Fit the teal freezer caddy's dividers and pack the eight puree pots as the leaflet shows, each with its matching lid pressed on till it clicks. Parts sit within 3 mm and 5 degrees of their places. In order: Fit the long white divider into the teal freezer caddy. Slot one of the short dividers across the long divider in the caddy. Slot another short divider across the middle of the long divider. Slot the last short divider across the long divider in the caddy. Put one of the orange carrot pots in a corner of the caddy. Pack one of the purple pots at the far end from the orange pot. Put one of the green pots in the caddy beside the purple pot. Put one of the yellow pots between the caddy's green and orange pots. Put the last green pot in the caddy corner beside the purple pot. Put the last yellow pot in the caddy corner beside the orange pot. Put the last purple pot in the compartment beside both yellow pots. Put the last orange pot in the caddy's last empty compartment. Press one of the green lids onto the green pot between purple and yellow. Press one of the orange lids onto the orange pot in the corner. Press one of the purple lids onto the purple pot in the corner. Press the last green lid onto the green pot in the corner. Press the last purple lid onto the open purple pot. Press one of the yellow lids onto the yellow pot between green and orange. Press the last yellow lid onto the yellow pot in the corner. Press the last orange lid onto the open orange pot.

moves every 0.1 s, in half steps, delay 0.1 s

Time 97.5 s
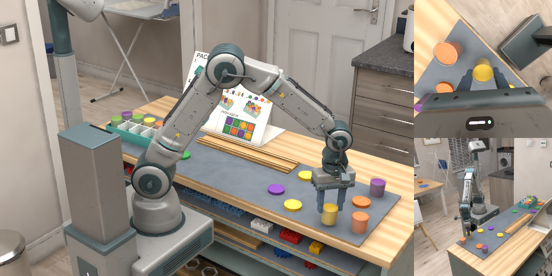C526 R576713564500600500402500483047e502606568

R426468566
R418480572
R415488575
R413488576
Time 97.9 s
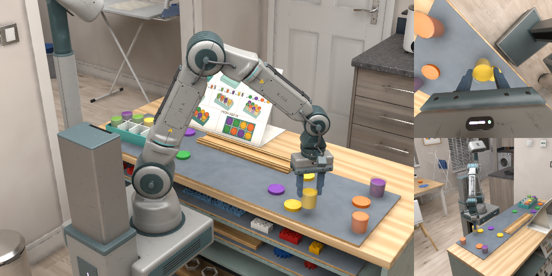C526 R561708578500600500402500483047e488599573

R413488576
R413488576
R415490575
R415490575
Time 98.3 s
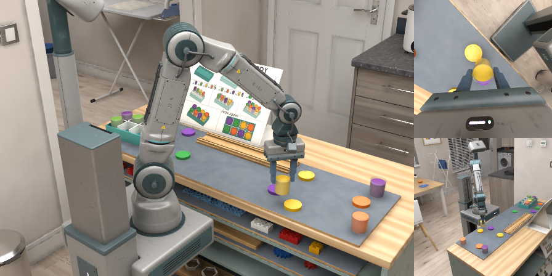C526 R543706594500600500402500483047e474595576

R415488575500500500500
R415488575
R413488576
R415490575
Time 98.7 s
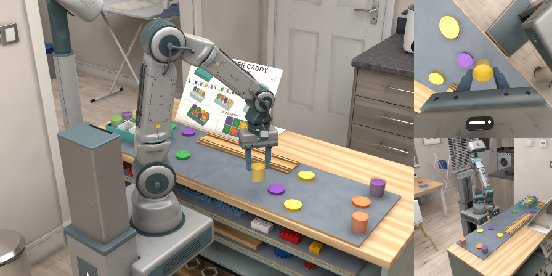C526 R526704609501600500402501483047e462593577

R415488575
R416488577
R415488575
R415488575
